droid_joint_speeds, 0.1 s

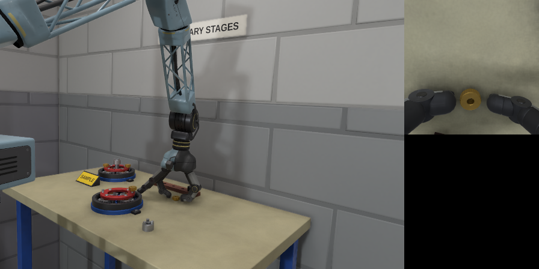R joints 34 51 22 103 -25 32 -86, 692 -179 7, 0 7 -100, 2 100 7, 35, tips 0 -30 158, 30 122 159, 0 28 160, -30 124 157. Torso joints 582. Base. Camera -239 -569 348, 94 31 -11, 32 -95 5

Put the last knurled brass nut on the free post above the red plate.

[-0.01, 0.02, -0.01, -0.01, -0.01, -0.02, 0.01, 0.77, 0.000, 0.000, 0.000, 0.000, 0.000, 0.000, 0.000, 0.000, 0.000, 0.000, 0.000, 0.000, 0.000, 0.000, 0.000, 0.00]
